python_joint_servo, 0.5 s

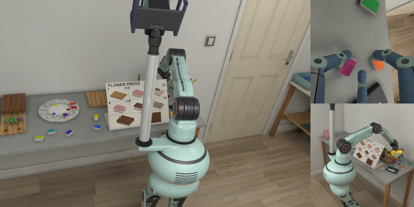R joints 0 58 72 -45 36 151, 681 -106 58, 28 -42 -87, -48 -84 25, 43, tips 0 -30 147, 25 15 146, -26 14 147. Torso joints 309. Base. Camera -1130 420 1113, 82 -19 -54, -15 -98 12
arm.servo_j([0.003, 1.012, 1.249, -0.782, 0.628, 2.642])
arm.gripper.move(0.043)
arm.move_thumb(0.000, -0.030, 0.147)
arm.move_index(0.025, 0.015, 0.146)
arm.move_middle(-0.026, 0.014, 0.147)
torso.move(0.309)
base.move(0.000, 0.000, 0.000)

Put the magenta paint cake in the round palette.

arm.servo_j([-0.008, 1.029, 1.311, -0.867, 0.576, 2.746])
arm.gripper.move(0.048)
arm.move_thumb(0.000, -0.032, 0.146)
arm.move_index(0.027, 0.016, 0.146)
arm.move_middle(-0.028, 0.016, 0.146)
